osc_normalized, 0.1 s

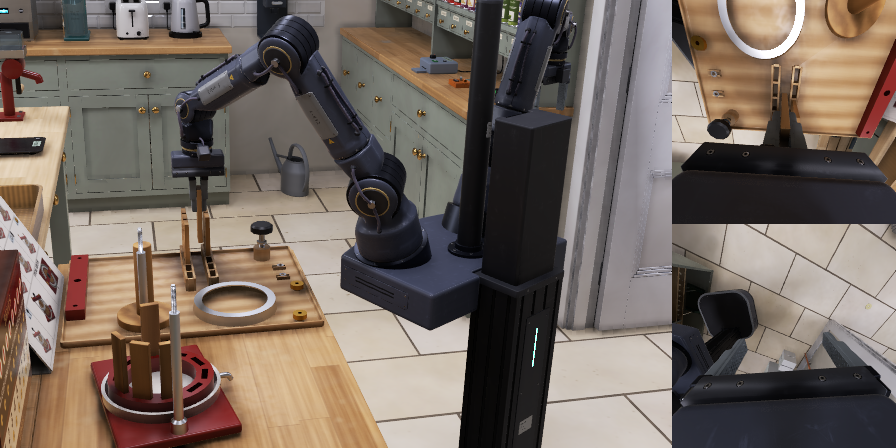R 182 -567 1166, 0 0 -100, 0 -100 0, 110. L 413 393 1042, 0 0 -100, 51 86 0, 9. Base. Camera -1118 1427 1704, 68 -64 -36, -68 -73 3

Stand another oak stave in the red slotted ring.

[0.000, 0.000, 0.000, 0.000, 0.000, 0.000, -1.00, -0.061, 0.116, 0.068, 0.000, 0.000, 0.000, 1.00, 0.000, 0.000, 0.000]
